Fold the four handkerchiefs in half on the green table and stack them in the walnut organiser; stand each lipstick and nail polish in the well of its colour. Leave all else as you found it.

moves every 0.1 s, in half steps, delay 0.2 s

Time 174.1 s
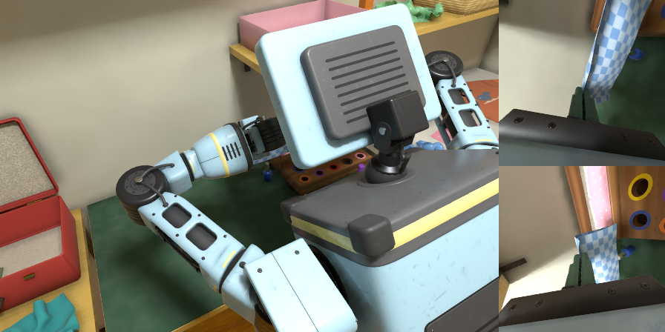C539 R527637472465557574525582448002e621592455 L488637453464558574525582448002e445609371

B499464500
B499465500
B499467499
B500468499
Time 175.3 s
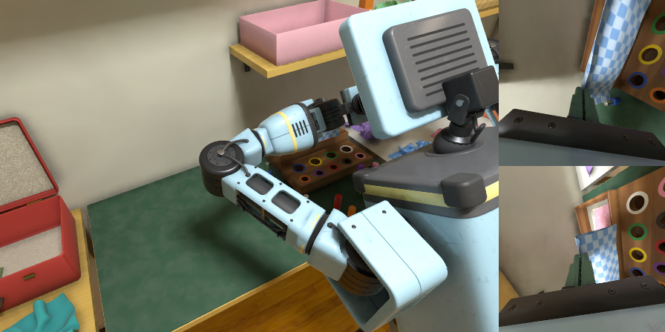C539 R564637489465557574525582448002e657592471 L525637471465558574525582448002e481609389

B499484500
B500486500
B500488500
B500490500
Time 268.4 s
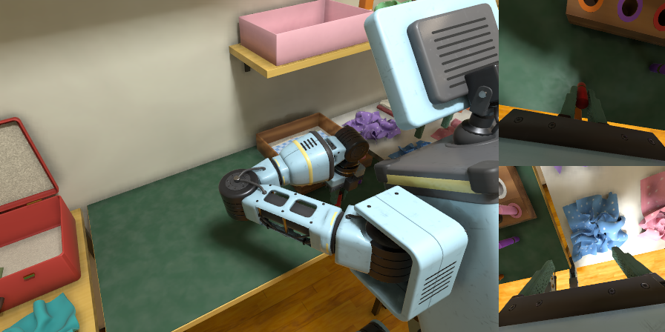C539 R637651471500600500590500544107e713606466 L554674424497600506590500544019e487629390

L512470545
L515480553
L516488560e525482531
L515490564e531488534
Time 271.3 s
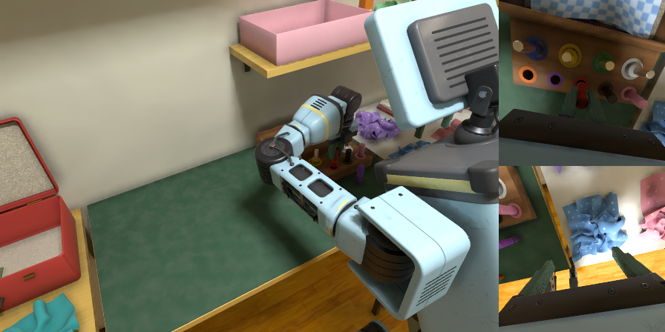C539 R637651471500600500590500544107e713605466 L560669468497600507590500544019e508625411

L500510500
L500510500
L500512500
L500512500
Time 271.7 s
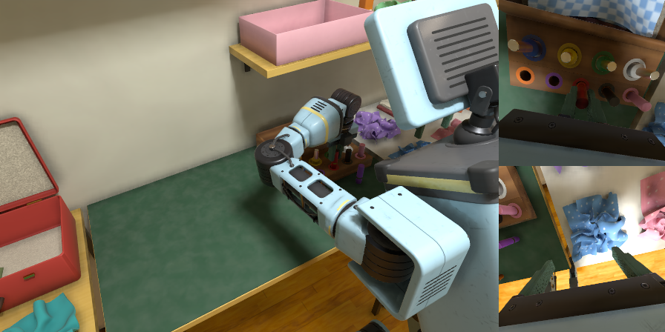C539 R637651471500600500590500544107e713605466 L560672468497600507590500544019e507626411

L500510500
L500510500
L500512500
L500512500
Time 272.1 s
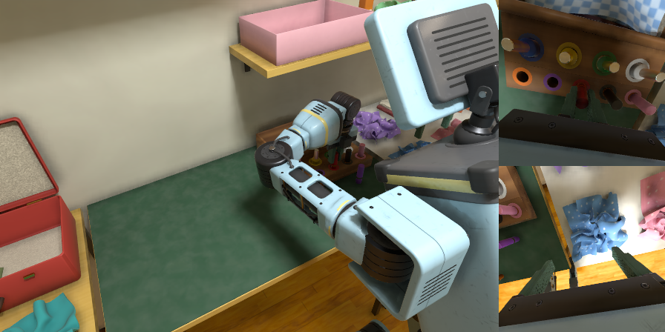C539 R637651471500600500590500544107e713605466 L560674468497600507590500544019e507627411

L500510500
L500510500
L500510500
L500500500
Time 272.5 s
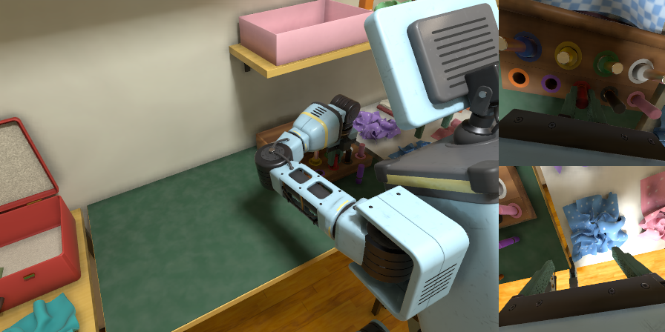C539 R637651471500600500590500544107e713605466 L560677468497600507590500544019e507629410

hold
hold
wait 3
L500500500500500500515
L500500500498500499503
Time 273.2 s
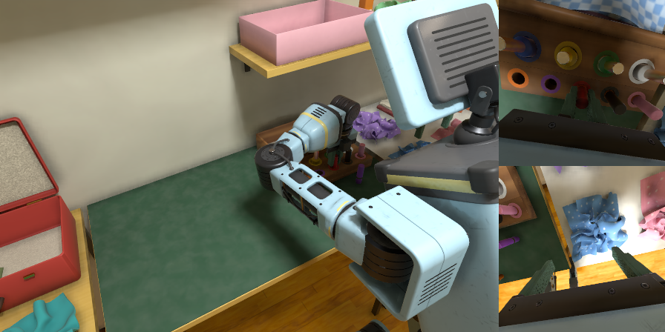C539 R637651471500600500590500544107e713605466 L560677468497600507590500544019e507629410

L500500500498498499511
hold
L500500500500500500507
L500498500
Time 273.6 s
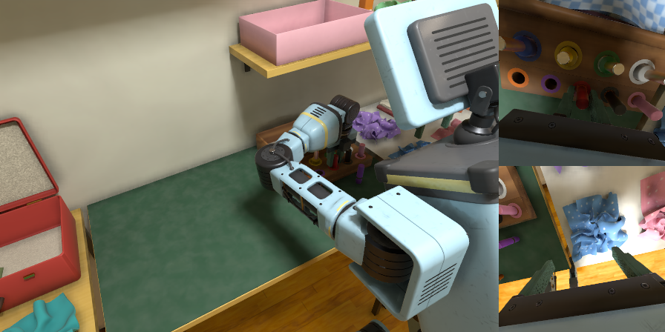C539 R637651471500600500590500544107e713605466 L560677468497600506590500545030e508629411

L500494500
L501482498
L501472498
L501466498
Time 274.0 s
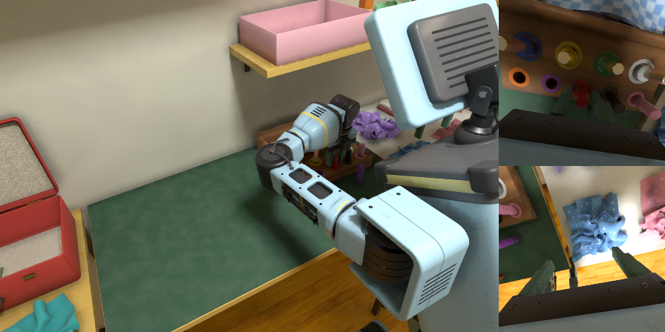C539 R637651471500600500590500544107e713605466 L560675468497600506590500544034e508628411

L501468498
L501470498
L501470498
L501478498
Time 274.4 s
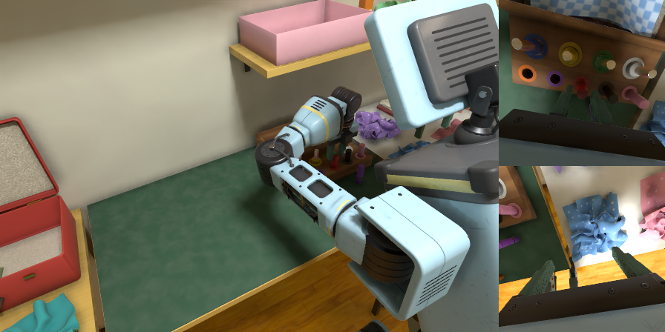C539 R637651471500600500590500544107e713605466 L561668468497600506590500544034e508625411

hold
hold
L501500498
L506498496
L512496492
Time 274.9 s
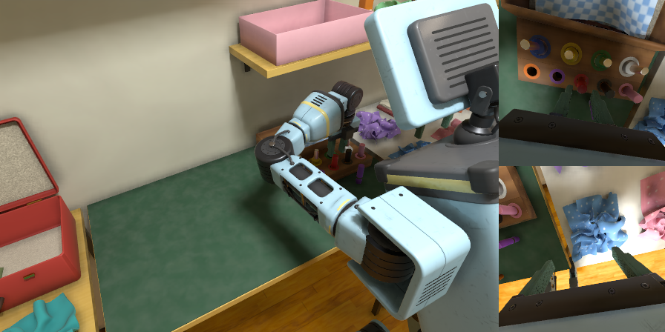C539 R637651471500600500590500544107e713605466 L561665467497600506590500544034e508624411

L524494487502500501500
L533494480502500501504
L539494478
L539496476
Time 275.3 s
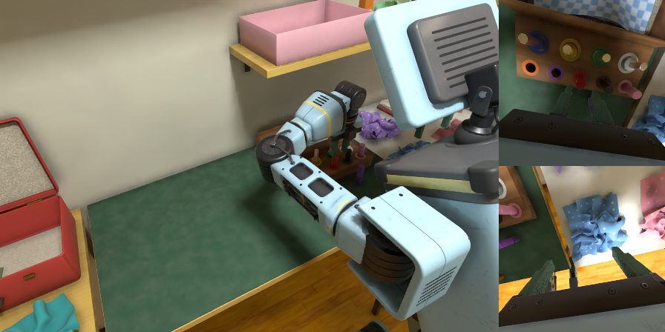C539 R637651471500600500590500544107e713605466 L564664465497600507590500544034e509623412

L541500477e516492509
L543504478
L541508482
L539514483
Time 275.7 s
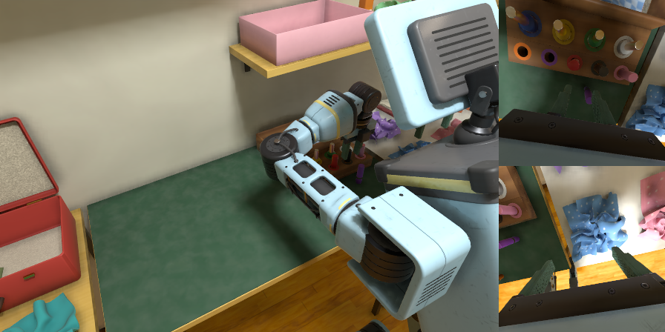C539 R637651471500600500590500544107e713605466 L573664460497600507590500544038e513622414

L528512486500500500503
L517508492
L508502497500500500494
L503500499
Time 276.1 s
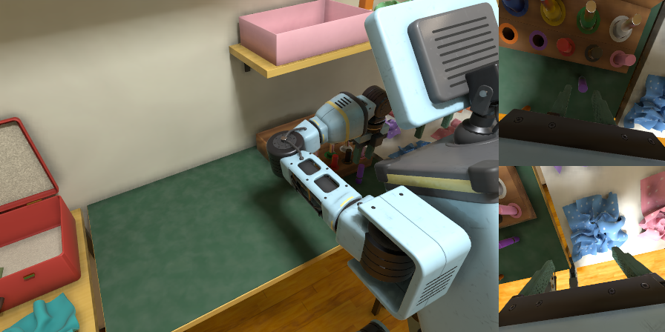C539 R637651471500600500590500544107e713605466 L580666457497600507590500544041e516623416

hold
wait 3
L499504502
L497510501
L497516501498502499500
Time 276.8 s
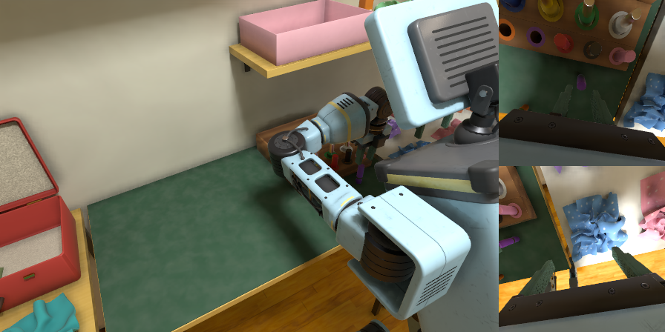C539 R637651471500600500590500544107e713605466 L581666456497600507590500544035e516624416

L497522501
L497526503
L498528504
L498528504
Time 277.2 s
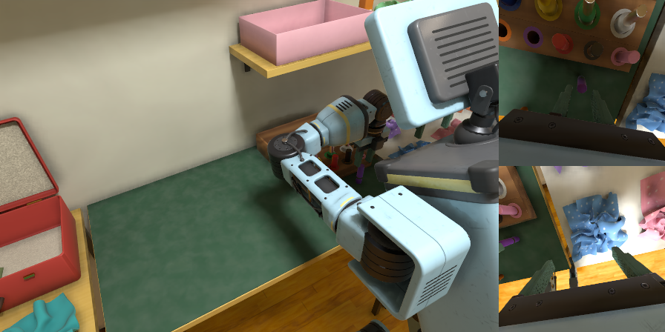C539 R637651471500600500590500544107e713605466 L580670457497600506590500544035e516626416

L499528502
L499526502
L499526502
L500520500
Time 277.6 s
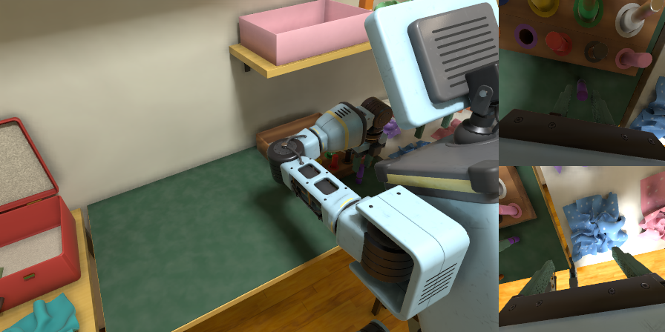C539 R637651471500600500590500544107e713605466 L580676457497600506590500544035e516630415

L500512500
hold
L500502500
hold
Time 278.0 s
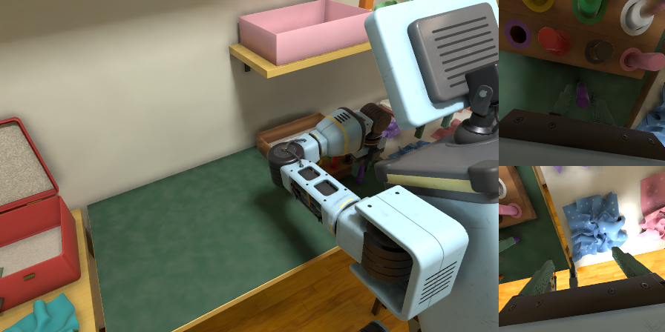C539 R637651471500600500590500544107e713605466 L580680457497600506590500544035e515632415

hold
L500500500500500500491
hold
hold
hold
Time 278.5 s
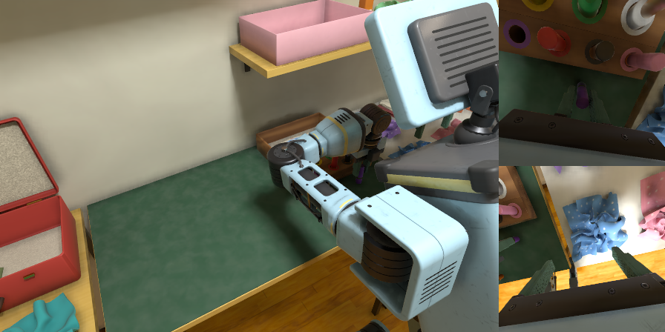C539 R637651471500600500590500544107e713605466 L580680457497600506590500544026e515632415

L500500500500500500486
hold
hold
hold
hold
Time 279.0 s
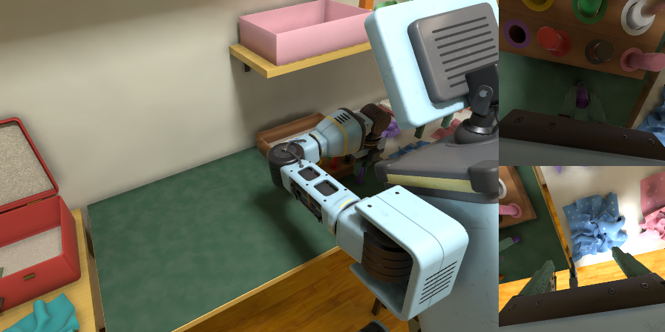C539 R637651471500600500590500544107e713605466 L580680457497600506590500544019e515632415

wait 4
L500498500
L502496501
L502494501500498500500
L500490500
L498484499
L493474497
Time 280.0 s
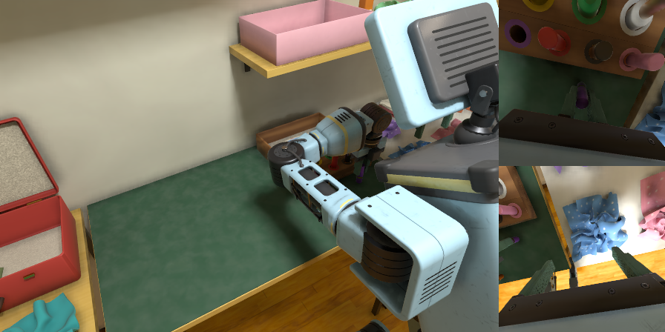C539 R637651471500600500590500544107e713605466 L580679458497600506590500544019e516631415

L485464495
L474456490e476470489
L460454486
L448462483
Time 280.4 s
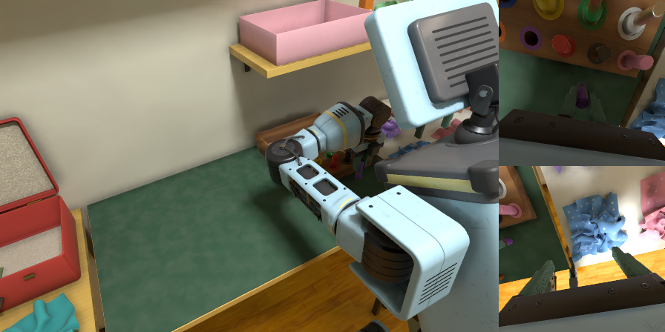C539 R637651471500600500590500544107e713605466 L578673457497600506590500544019e514629415

L445476481499500502500
L442486482
L438490487
L438494496
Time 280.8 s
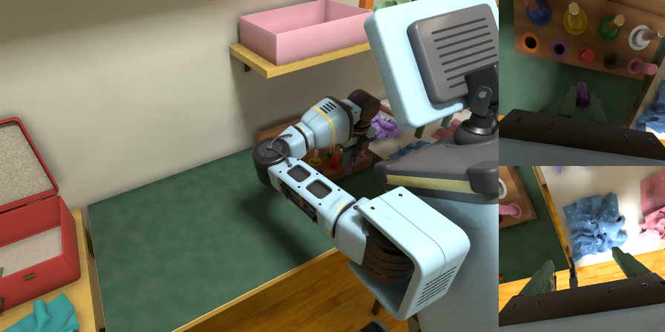C539 R637651471500600500590500544107e713606466 L565665453497600506590500544019e504624408

L442498507
L449500521
L456504533
L466508535
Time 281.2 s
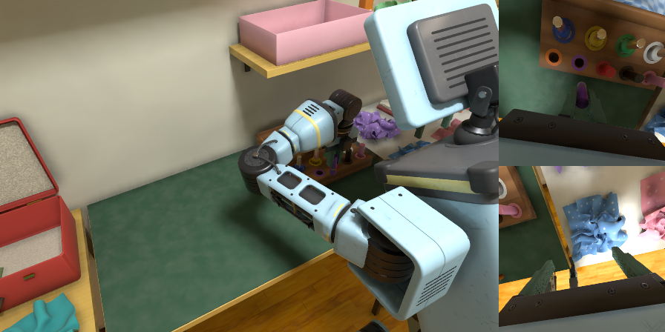C539 R637651471500600500590500544107e713606466 L553664454497600506590500544019e497624402

L475512530502500501500e500498500
L486512522
L492508514
hold
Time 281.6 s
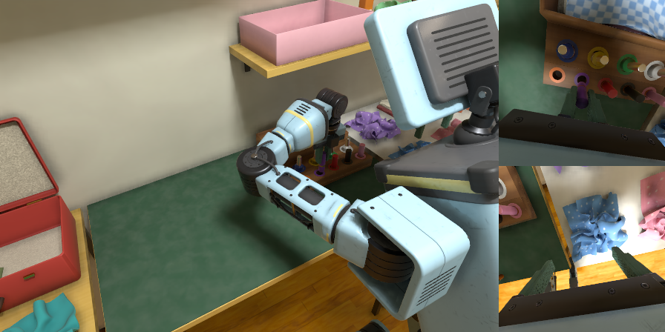C539 R637651471500600500590500544107e713606466 L547667460496600506590500544019e497625402

hold
hold
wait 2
L503502499
L503502499499500497500
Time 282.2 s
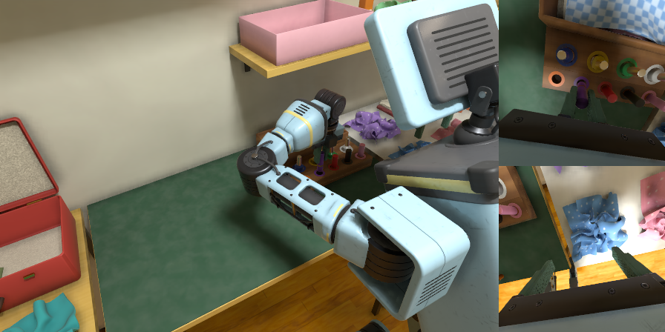C539 R637651471500600500590500544107e713606466 L547667461496600506590500544019e497625402

L502504501
L500504500
L500504500
L500506500
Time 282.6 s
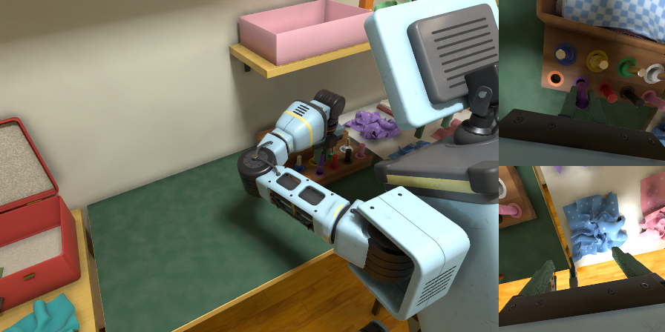C539 R637651471500600500590500544107e713606466 L547668461498600506590500544019e497626402

L500508500
L500508500
L498508499
L498510499
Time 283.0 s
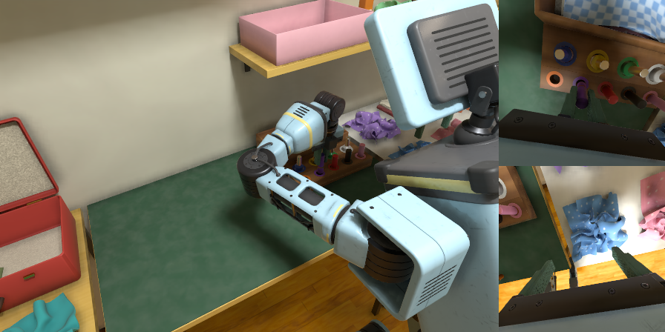C539 R637651471500600500590500544107e713606466 L547669461498600506590500544019e497626402

L500510500
L500512500
L500512500
L500512500
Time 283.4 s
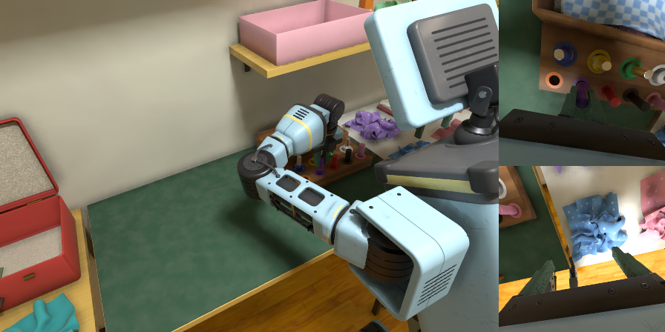C539 R637651471500600500590500544107e713606466 L547671461498600506590500544019e497627402

L502510501
L502510501
L500510500
L500512500
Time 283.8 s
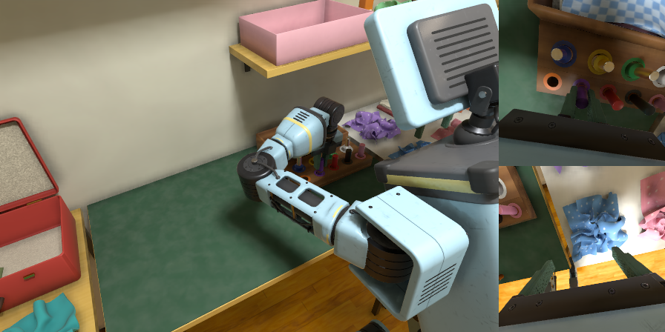C539 R637651471500600500590500544107e713606466 L547674461497600506590500544019e497629402

L500512500
L500512500
L500510500
L500500500
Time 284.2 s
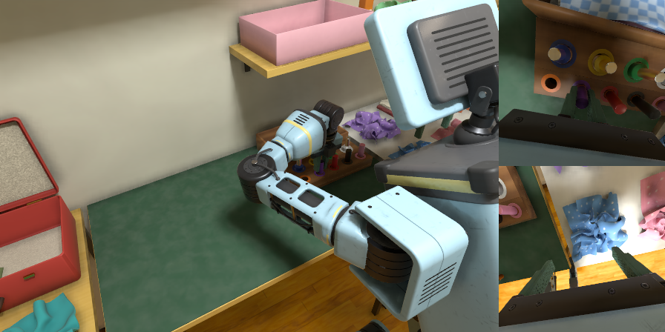C539 R637651471500600500590500544107e713606466 L547677461497600506590500544019e497630401

hold
hold
hold
hold
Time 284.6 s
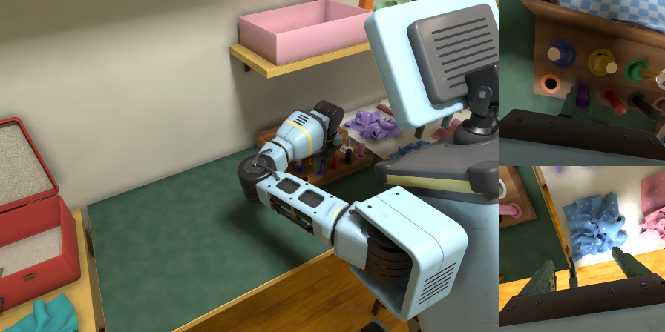C539 R637651471500600500590500544107e713606466 L547677461497600506590500544019e497630401

hold
L500500500500500500515
L500500500500500500503
L500500500500500500505
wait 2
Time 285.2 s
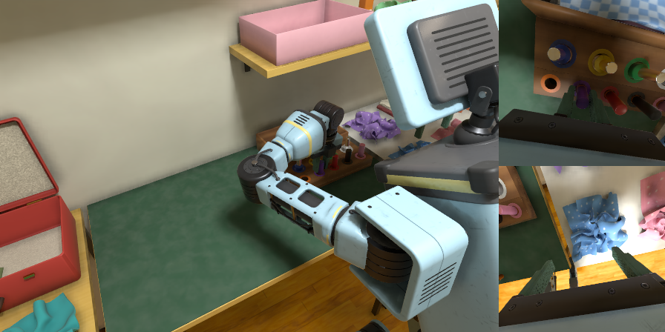C539 R637651471500600500590500544107e713606466 L547677461497600506590500544023e497630401

hold
L500500500500500500503
L500496500
L500492500
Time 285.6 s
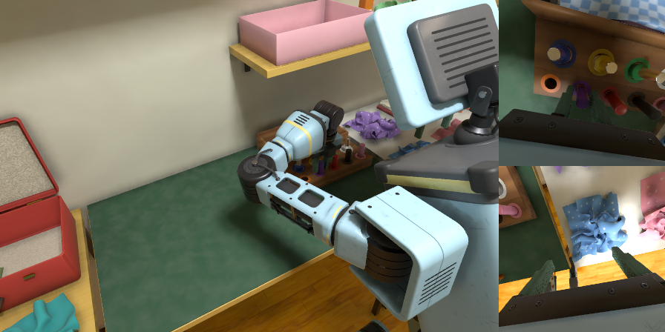C539 R637651471500600500590500544107e713606466 L547677461497600506590500544034e497630401

L500482500
L501470498
L501466498
L502468496
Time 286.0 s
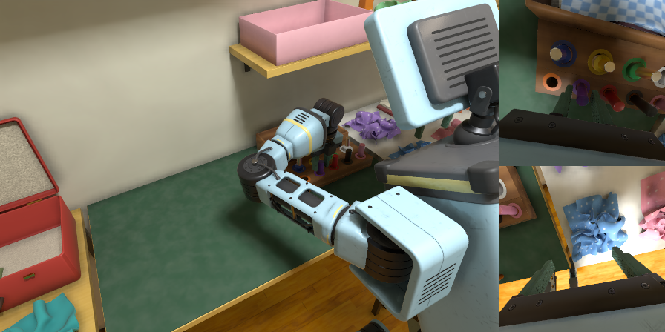C539 R637651471500600500590500544107e713606466 L547674461497600506590500544034e497629402

L501470498
L501472498
L501482498
hold
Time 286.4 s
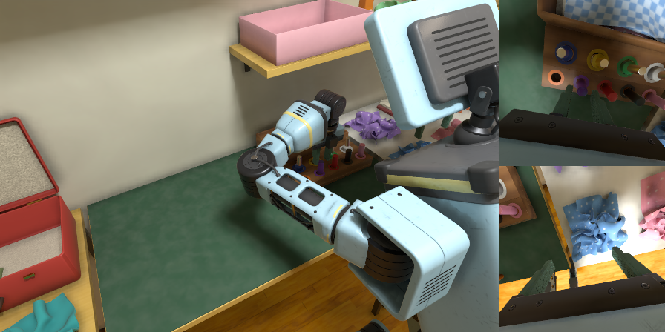C539 R637651471500600500590500544107e713606466 L548666460498600506590500544034e497625402

L500498500
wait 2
L500500496
L501498487
L504496473
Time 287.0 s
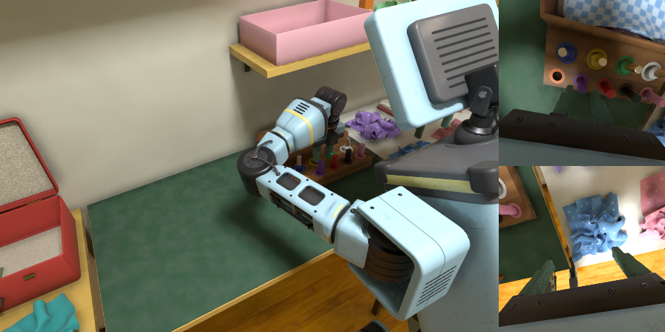C539 R637651471500600500590500544107e713606466 L548665460497600506590500544034e497625402

L507492461500500500505
L511492448498500499500e482488481
L513492438e477470474
L516492432496500498497e479470475
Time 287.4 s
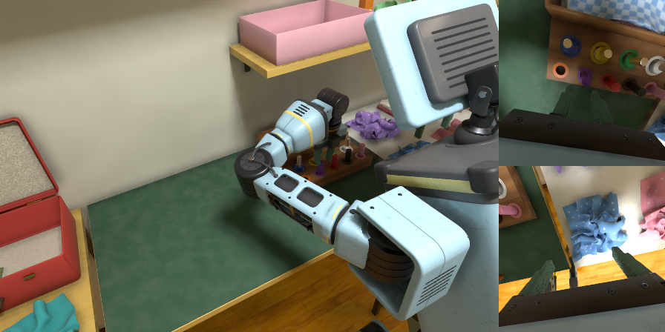C539 R637651471500600500590500544107e713605466 L549664454497600506590500544039e494624399

L516494431
L518498431
L520502432496500498500
L519504434
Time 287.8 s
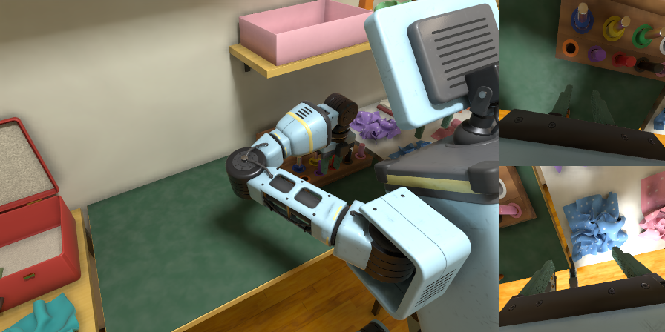C539 R637651471500600500590500544107e713606466 L552662439498600505590500544036e490620394

L521506435496502498500
L522508433
L521512435496500498500
L519512443
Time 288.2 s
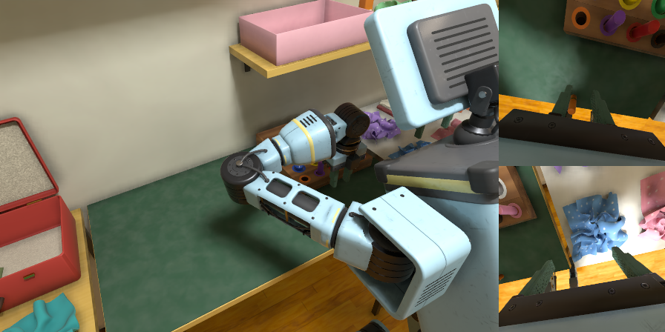C539 R637651471500600500590500544107e713606466 L556663424499600503590500544036e488621391

L518512451496500498500
L514510465e502496501
L510506478
L504502491
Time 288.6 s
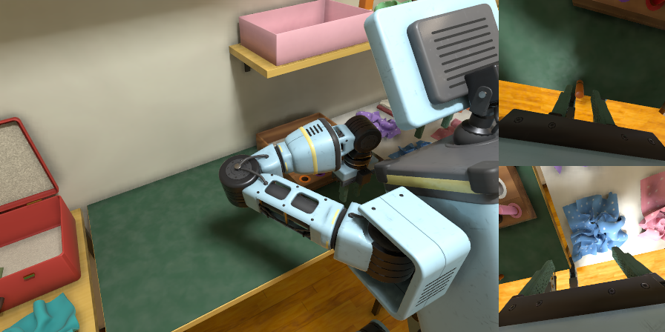C539 R637651471500600500590500544107e713606466 L560666413500600501590500544036e487622391

hold
hold
L500504500
L500510500
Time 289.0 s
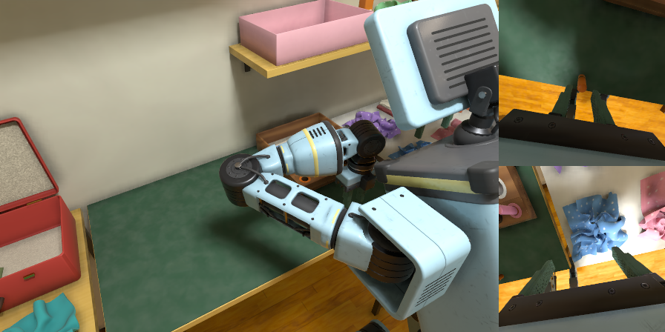C539 R637651471500600500590500544107e713606466 L561666411500600501590500544036e487622391

L500516500498498499500
L501522498
L500526500
L500528500
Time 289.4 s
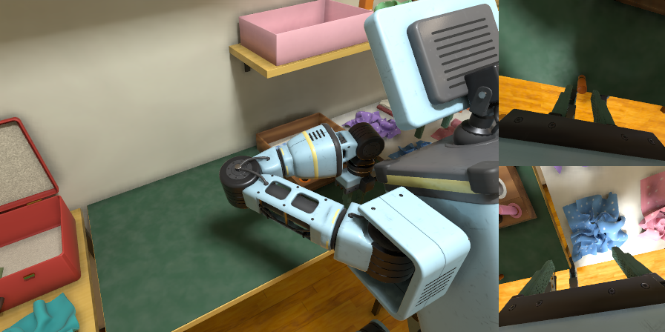C539 R637651471500600500590500544107e713606466 L561669411500600500589500545036e487623391

L500528500
L500528500
L500526500
L500524500
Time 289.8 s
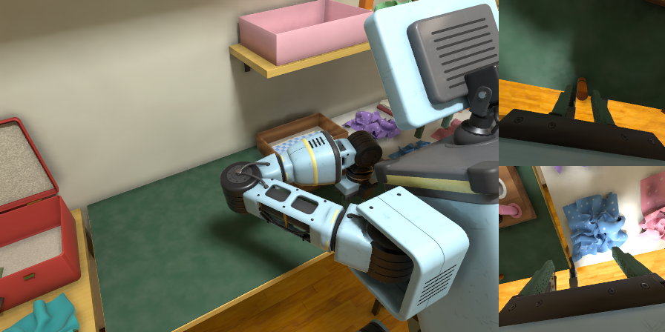C539 R637651471500600500590500544107e713606466 L561675410500600500589500545036e487628391

L500518500
L500512500
hold
hold
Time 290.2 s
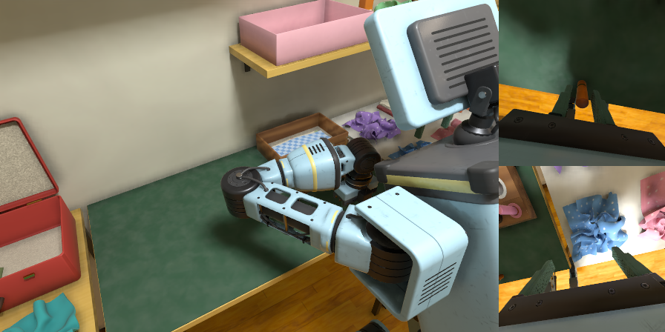C539 R637651471500600500590500544107e713606466 L561680410500600500589500545036e487631390

hold
L500500500499500502490
hold
L500500500500500500500
hold
